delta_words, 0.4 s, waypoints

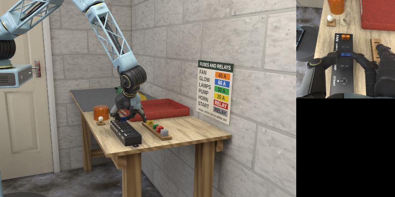R -115 352 1210, -20 78 60, 93 -3 36, 23, tips 0 -25 175, 30 98 175, 0 21 178, -30 98 175. Base. Camera 434, 0 21 98, 100 0 0

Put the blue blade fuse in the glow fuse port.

R down 10 tipaway 0 close 15t500527488i500497501m500459479r500497501 B500500500
